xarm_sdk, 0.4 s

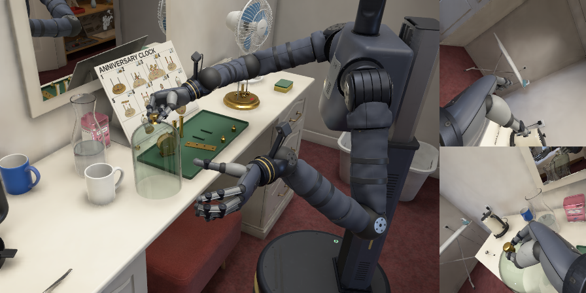R 617 228 243, 12 93 -34, 99 -16 -7, 1, tips 15 34 124, 16 56 126, 6 45 63, -10 43 56, -22 42 51. L 448 563 289, 97 21 12, 19 -98 10, 96, tips 15 12 123, 21 -106 124, 4 -106 125, -13 -107 122, -28 -104 102. Camera 373 1229 762, 5 -86 -51, -99 -9 5
right.set_servo_cartesian([617.0, 228.0, 243.5, -168.5, -69.4, 70.2])
right.set_gripper_position(12)
right.move_thumb(14.5, 34.4, 123.8)
right.move_index(16.0, 56.5, 125.6)
right.move_middle(6.5, 45.0, 62.9)
right.move_ring(-10.4, 42.9, 55.8)
right.move_little(-22.0, 42.0, 50.5)
left.set_servo_cartesian([447.9, 562.6, 288.6, 42.0, -81.0, 149.6])
left.set_gripper_position(850)
left.move_thumb(15.0, 12.0, 123.1)
left.move_index(21.1, -105.7, 124.2)
left.move_middle(4.0, -106.2, 125.3)
left.move_ring(-12.6, -106.9, 121.5)
left.move_little(-28.2, -104.4, 102.2)

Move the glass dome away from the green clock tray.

right.set_servo_cartesian([617.9, 228.6, 239.9, -168.5, -69.5, 70.1])
right.set_gripper_position(0)
right.move_thumb(20.9, 63.6, 110.7)
right.move_index(22.3, 26.8, 109.9)
right.move_middle(6.5, 45.0, 63.2)
right.move_ring(-10.6, 43.2, 55.7)
right.move_little(-21.6, 42.0, 50.4)
left.set_servo_cartesian([447.4, 561.8, 289.8, 41.3, -81.0, 150.3])
